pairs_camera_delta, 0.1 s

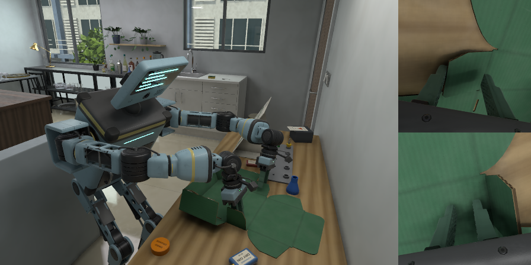R 145 302 898, 21 96 20, -52 29 -80, 25. L 275 224 1083, -19 98 7, -49 -4 -87, 51. Base. Camera 614, 2 -94 -35

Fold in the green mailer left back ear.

R: position x=+0 y=+9 z=+4 rotation rx=+0.0 ry=-0.2 rz=+0.5 grip=+1 | L: position x=+0 y=-10 z=-7 rotation rx=-2.5 ry=-0.6 rz=+1.6 grip=-1 | base forward=+0 left=+0 turn_left=+0.0
